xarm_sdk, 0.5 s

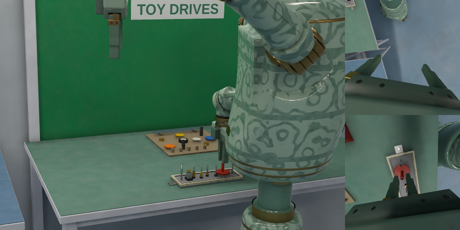R 109 -330 870, 0 0 -100, -35 94 0, 19. L 444 242 1336, 0 0 -100, 0 100 0, 110. Base. Camera 367 1529 1550, -4 -96 -27, -100 3 3
right.set_servo_cartesian([109.4, -329.9, 869.7, 179.8, -0.1, -159.7])
right.set_gripper_position(149)
left.set_servo_cartesian([443.8, 241.6, 1336.3, -180.0, -0.2, -179.9])
left.set_gripper_position(850)
base.move(0.0, 0.0, 0.0)

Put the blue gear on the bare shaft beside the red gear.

right.set_servo_cartesian([109.0, -411.8, 907.6, 179.9, -0.1, -159.7])
left.set_servo_cartesian([443.7, 241.7, 1336.1, -180.0, -0.2, -179.9])
base.move(0.0, 0.1, 0.0)
